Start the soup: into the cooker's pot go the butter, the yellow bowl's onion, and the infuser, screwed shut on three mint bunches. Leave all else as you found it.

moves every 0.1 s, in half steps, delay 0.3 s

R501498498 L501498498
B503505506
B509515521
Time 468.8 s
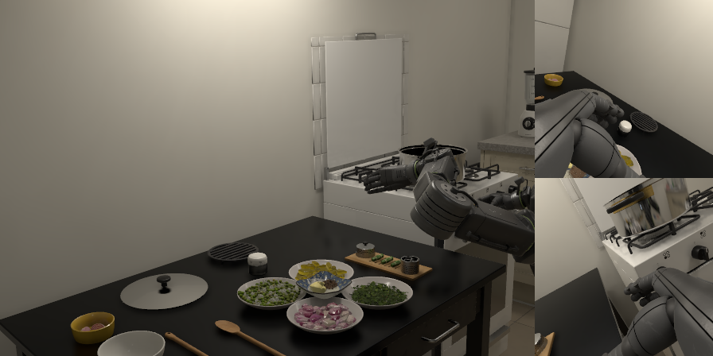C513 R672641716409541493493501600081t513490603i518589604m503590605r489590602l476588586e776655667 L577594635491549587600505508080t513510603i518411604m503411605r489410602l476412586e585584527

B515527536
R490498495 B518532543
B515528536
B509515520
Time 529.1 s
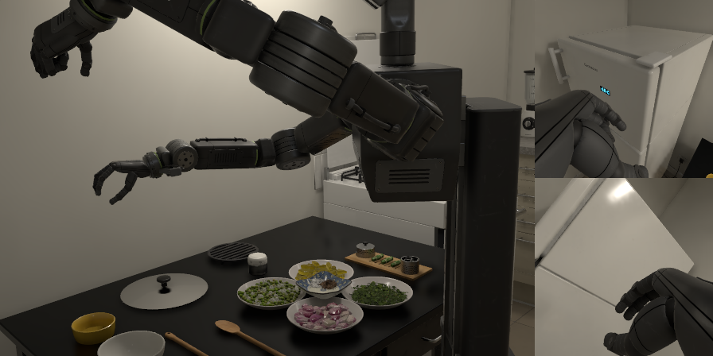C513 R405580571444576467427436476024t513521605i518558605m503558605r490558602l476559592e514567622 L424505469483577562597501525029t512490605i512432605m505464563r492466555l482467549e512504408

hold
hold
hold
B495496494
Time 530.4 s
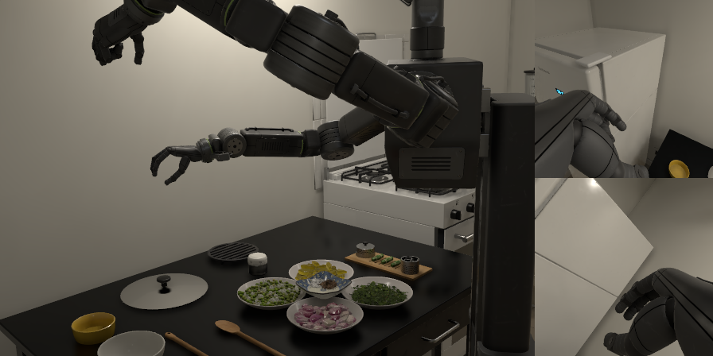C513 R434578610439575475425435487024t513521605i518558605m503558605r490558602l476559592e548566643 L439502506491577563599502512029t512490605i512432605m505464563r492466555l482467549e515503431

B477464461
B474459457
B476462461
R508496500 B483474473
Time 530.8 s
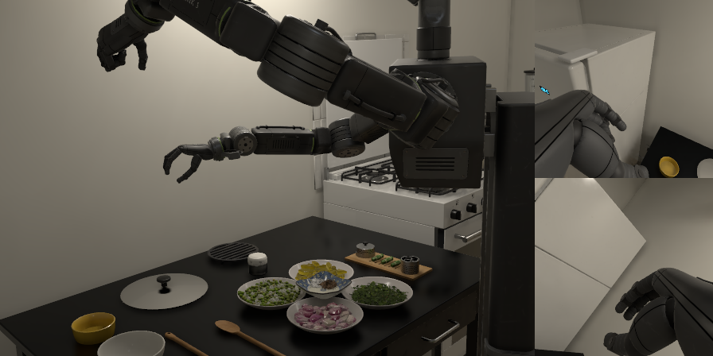C513 R439580617439577480423437490024t513521605i518558605m503558605r490558602l476559592e559566650 L437506513496576565600499507029t512490605i512432605m505464563r492466555l482467549e515503441

B492488487
B496489489
B493478478
B488463464
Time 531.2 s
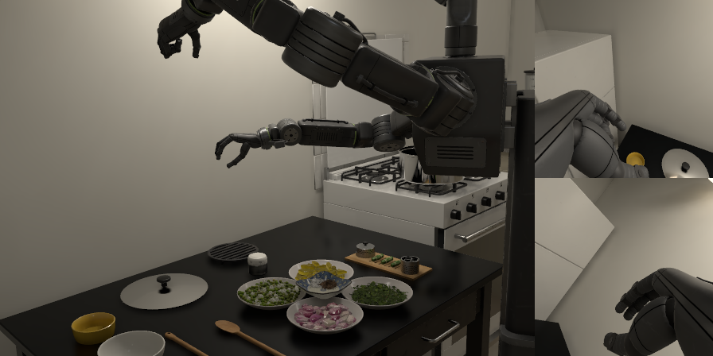C513 R470578653435575485424435500024t513521605i518558605m503558605r490558602l476559592e586566665 L459502551501578563600502495029t512490605i512432605m505464563r492466555l482467549e519503462

B485456457
B485456460
B489465470
B494482484
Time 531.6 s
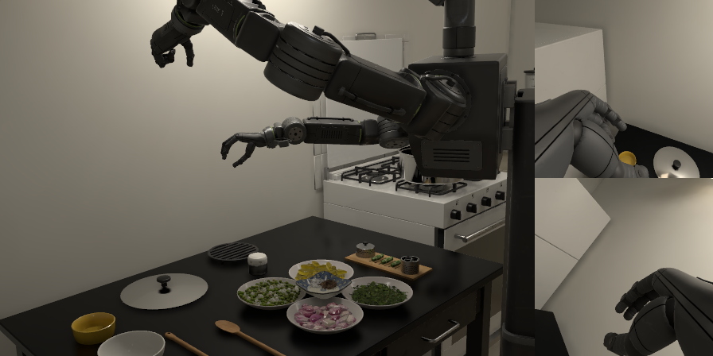C513 R475579661437577491423437503024t513521605i518558605m503558605r490558602l476559592e600566673 L455506558508575565599499489029t512490605i512432605m505464563r492466555l482467549e520503475

B498490490
B499483483
B498468470
B496458460
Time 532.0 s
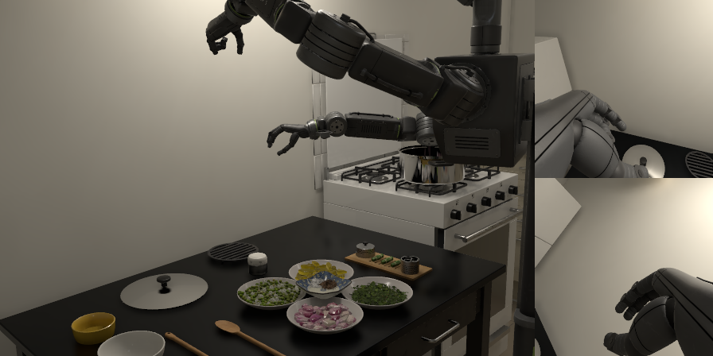C513 R504579692434575495425435512024t513521605i518558605m503558605r490558602l476559592e621566686 L478502593511578562598502480029t512490605i512432605m505464563r492466555l482467549e524503495

B495454458
B497458465
B498471476
B499488490
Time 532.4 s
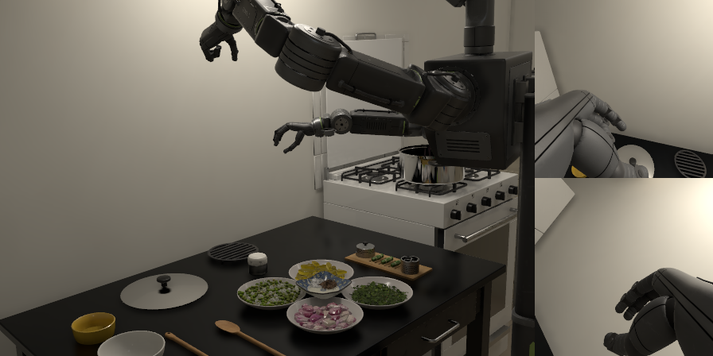C513 R514579704436577502425436516024t513521605i518558605m503558605r490558602l476559592e638565695 L477505606518576563596500473029t512490605i512432605m505464563r492466555l482467549e525502513

hold
hold
hold
hold
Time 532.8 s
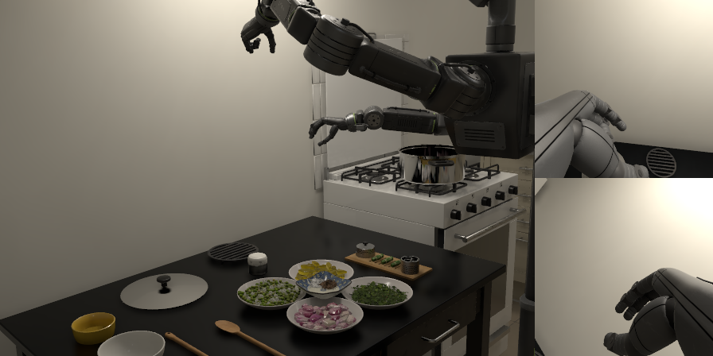C513 R538579728434575505427435523024t513521605i518558605m503558605r490558602l476559592e654566704 L496503634521577560594501465029t512490605i512432605m505464563r492466555l482467549e529503530

hold
hold
hold
hold
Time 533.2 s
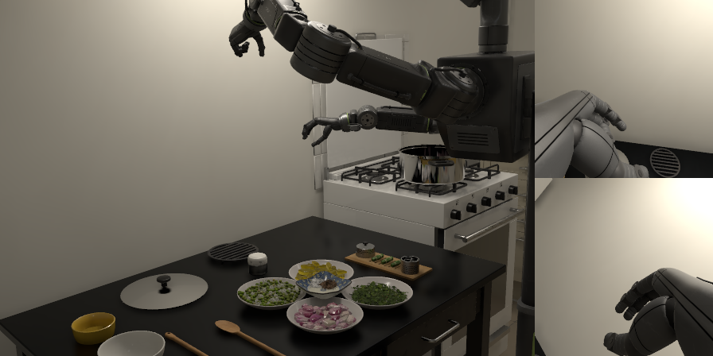C513 R534579724435576506427436522024t513521605i518558605m503558605r490558602l476559592e654566704 L491504629522576561594500466029t512490605i512432605m505464563r492466555l482467549e529503530

hold
hold
hold
hold
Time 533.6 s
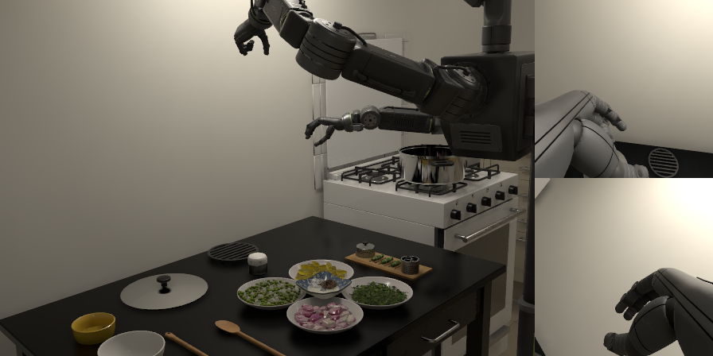C513 R535579725435576506427436522024t513521605i518558605m503558605r490558602l476559592e654566704 L492504630522577560594501466029t512490605i512432605m505464563r492466555l482467549e529503530

Rt500499500i500502500m500499500
Rt499491501i499510502m500491495r500495498l501499499
Rt499480501i497521501m501482480r501482487l503487495
Rt500473499i496527498m501482468r502475468l506475481
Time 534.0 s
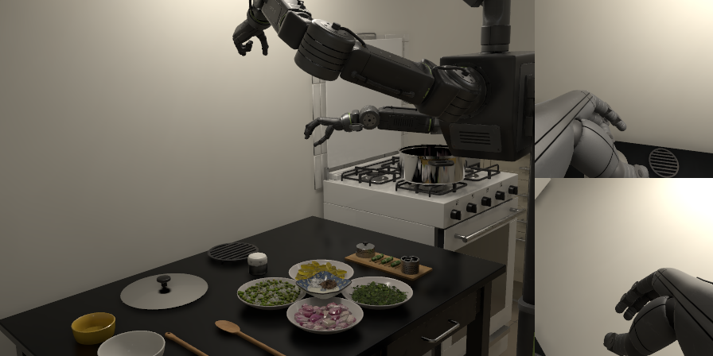C513 R535579725435576506427436522024t513521605i518558605m503558605r490558602l476559592e654566704 L492504630522577561594501466029t512490605i512432605m505464563r492466555l482467549e529503530

Rt500476498i496521497m502488468r502482461l505475466
Rm501497479r501492470l503487466
Rm500499490r500500484l500497477
Rm500499494l500501491
